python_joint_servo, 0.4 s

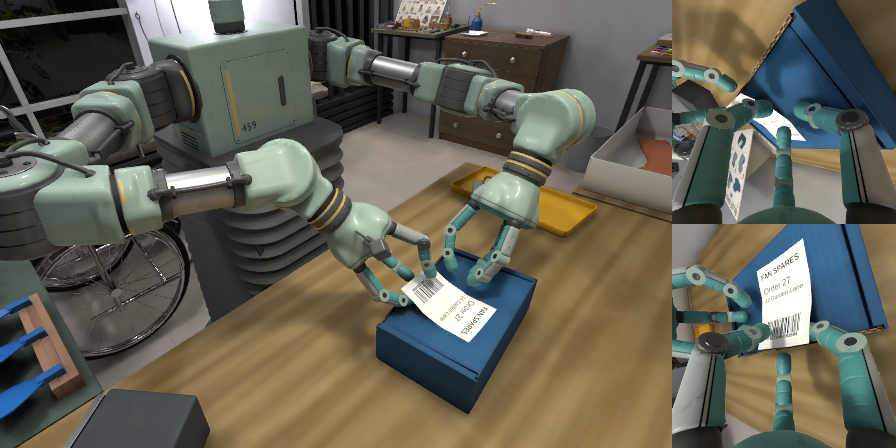R joints 91 45 -96 117 -138 56 30, 563 -93 93, 54 46 -71, -54 -46 -71, 34, tips 0 -25 147, 22 12 147, -22 12 146. L joints 83 13 -74 57 -103 95 91, 609 -21 92, -9 -56 -82, 16 80 -57, 27, tips 0 21 146, 19 -11 147, -19 -11 147. Torso joints 266. Base. Camera 806 -463 485, -61 56 -56, 70 71 -5
right.servo_j([1.584, 0.787, -1.684, 2.049, -2.402, 0.984, 0.525])
right.gripper.move(0.034)
right.move_thumb(0.000, -0.025, 0.147)
right.move_index(0.022, 0.012, 0.147)
right.move_middle(-0.022, 0.012, 0.146)
left.servo_j([1.453, 0.234, -1.294, 0.987, -1.791, 1.659, 1.588])
left.gripper.move(0.027)
left.move_thumb(0.000, 0.021, 0.146)
left.move_index(0.019, -0.011, 0.147)
left.move_middle(-0.019, -0.011, 0.147)
torso.move(0.266)
base.move(0.000, 0.000, 0.000)

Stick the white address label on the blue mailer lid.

right.servo_j([1.581, 0.769, -1.681, 2.024, -2.396, 0.980, 0.519])
right.move_middle(-0.021, 0.013, 0.146)
left.servo_j([1.443, 0.231, -1.296, 0.982, -1.790, 1.658, 1.587])
left.gripper.move(0.036)
left.move_thumb(0.000, 0.035, 0.150)
left.move_index(0.020, -0.011, 0.147)
